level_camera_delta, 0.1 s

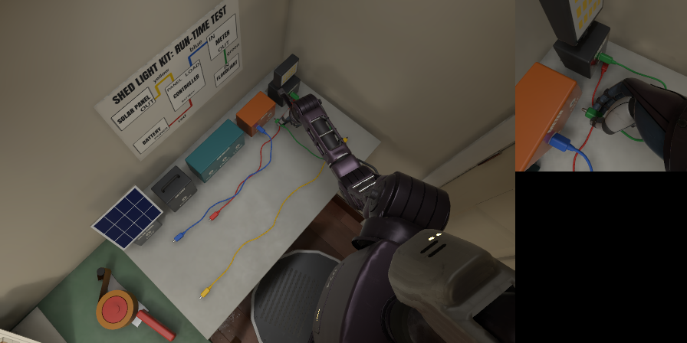R 79 1027 536, -59 80 -9, 58 50 64, 9, tips 13 27 104, 20 49 105, 5 49 106, -8 36 47, -18 35 43. Base. Camera 1075, 0 94 33, 100 0 0

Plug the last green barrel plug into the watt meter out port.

R495502507500499500491t501514495i499494498m499493497r500500500l500500500 B500500500
